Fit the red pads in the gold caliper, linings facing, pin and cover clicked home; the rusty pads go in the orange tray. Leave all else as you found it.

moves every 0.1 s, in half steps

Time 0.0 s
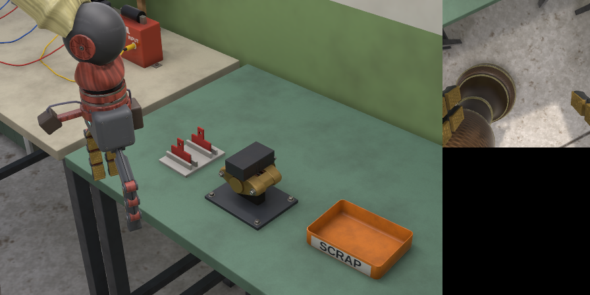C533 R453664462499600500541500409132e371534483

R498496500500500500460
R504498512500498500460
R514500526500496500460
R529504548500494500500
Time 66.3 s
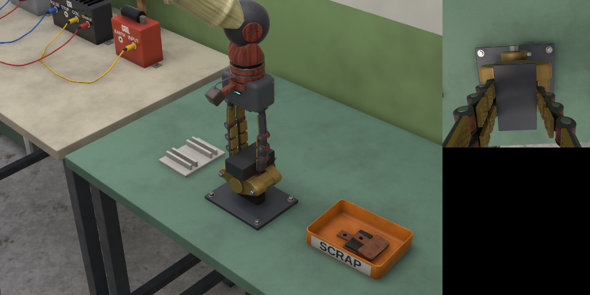C533 R504695535500600500570500428049e419568512

R498534498
R500498500500500500500
hold
hold
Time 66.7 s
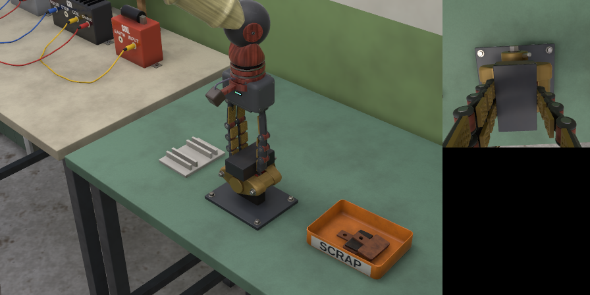C533 R504695535499600500570500428049e419568512

hold
hold
hold
R498494498
R498492498
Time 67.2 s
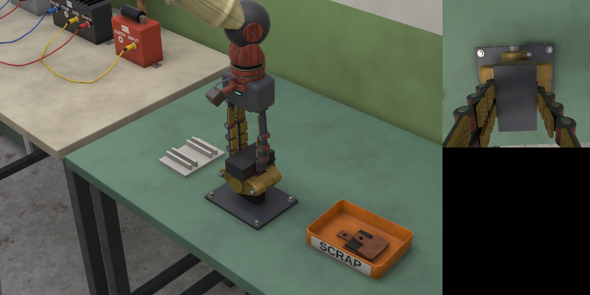C533 R504695535500600500570500428049e418567512

hold
hold
hold
R496496499
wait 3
R496496499500500500513
hold
hold
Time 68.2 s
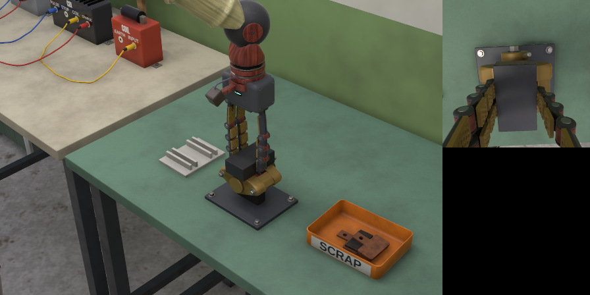C533 R504695535500600500570500428049e418567512

hold
hold
hold
hold
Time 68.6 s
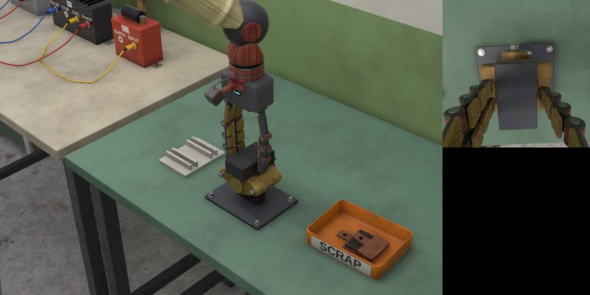C533 R503695535500600500570500428062e418567512

hold
R500490500500500500540
R498470498500500500540
R498448498500500500540
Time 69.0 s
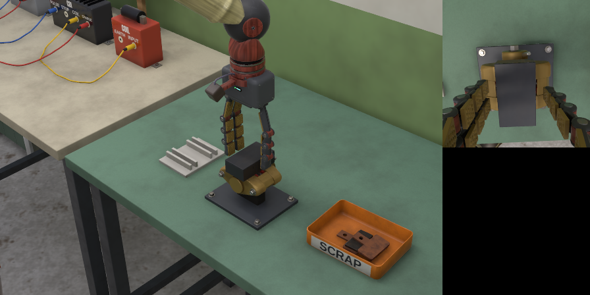C533 R504691535499600500570500428076e417566512

R496428499500500500540
R487420496500500500540
R469422492500500500540
R448432487500500500534
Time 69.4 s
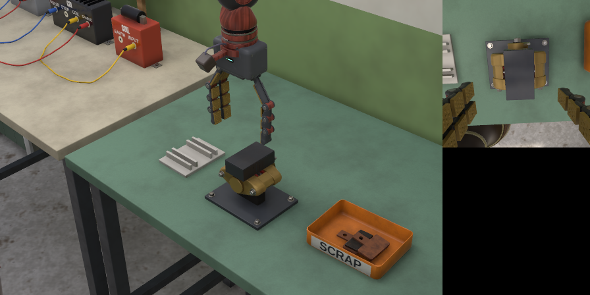C533 R501677534500600500570500428106e410558510

R435442483
R435456481
R449470485
R468480490
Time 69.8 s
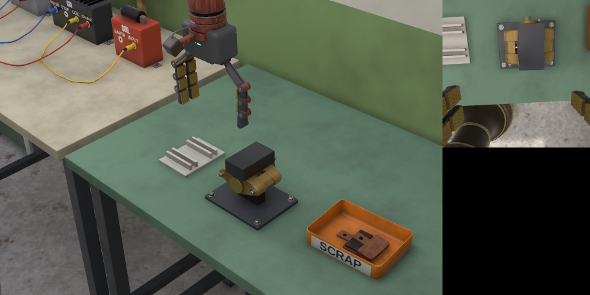C533 R488668531501600500570499428132e398548507

hold
R496496499
R498498498
hold
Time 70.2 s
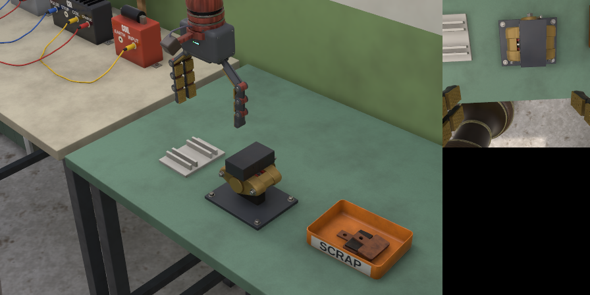C533 R487667530500600500570500428132e397547507

hold
hold
R498496498
hold
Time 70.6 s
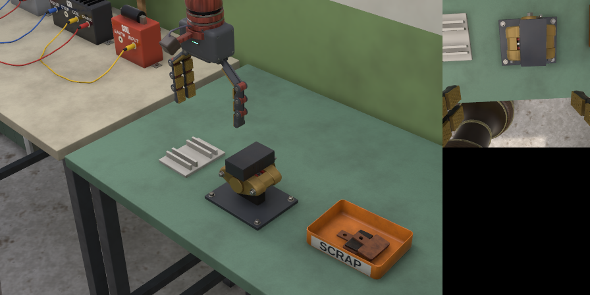C533 R487667530500600500570500428132e397547507

R498496498
hold
hold
hold
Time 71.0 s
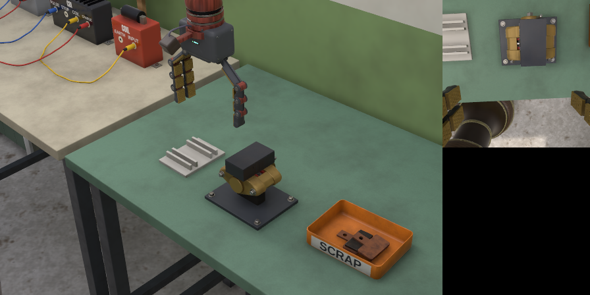C533 R486667530500600500570500428132e397547507

done
